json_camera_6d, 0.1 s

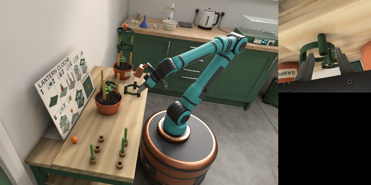R 8 -23 1073, -65 50 57, -28 54 -79, 45. Camera 675, 10 -81 -58
{"arm": {"position": [0.008, -0.023, 1.073], "rotation": [0.704, 0.678, 0.211, -0.283, 0.540, -0.793], "gripper": 0.045}}

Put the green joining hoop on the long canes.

{"arm": {"position": [0.001, -0.017, 1.080], "rotation": [0.703, 0.679, 0.212, -0.282, 0.539, -0.793], "gripper": 0.045}}
